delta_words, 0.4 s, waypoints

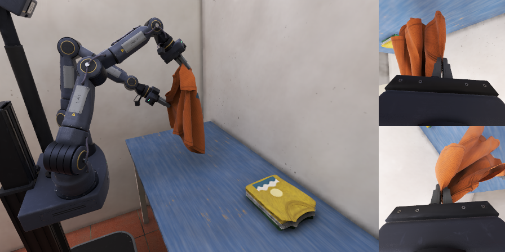R -19 181 1054, 59 79 16, -80 55 25, 4. L -130 391 1143, 81 58 8, 5 -21 98, 2. Base. Camera 731, -2 42 91, 100 4 0

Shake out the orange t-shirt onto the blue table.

R left 8 down 1 near 28 tipnear 2 ccw 7 tipright 1 open 2 L left 17 up 32 away 17 tipaway 11 cw 7 tipleft 7 close 2 B500500500
